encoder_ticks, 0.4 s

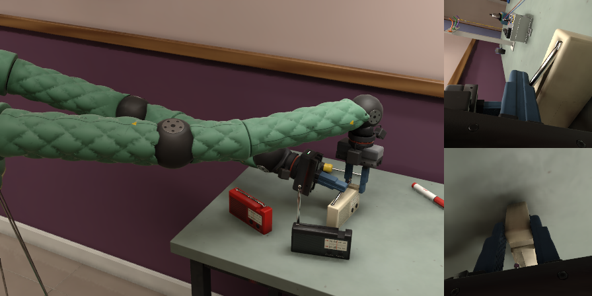R joints 84 22 -73 29 71 -96 147, 1081 -412 66, -8 -7 -99, 63 -78 0, 30. L joints 68 -12 -70 48 -160 16 -51, 1020 -452 98, 68 -71 -18, -13 12 -98, 0. Torso joints 622. Camera 377 -1641 886, 24 86 -45, 96 -27 -2
3003,2298,1217,2383,2853,950,3722,30,2826,1910,1249,2599,227,2229,1469,0,622

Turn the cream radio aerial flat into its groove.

3003,2299,1217,2383,2853,951,3722,20,2805,1905,1274,2586,186,2226,1468,0,622
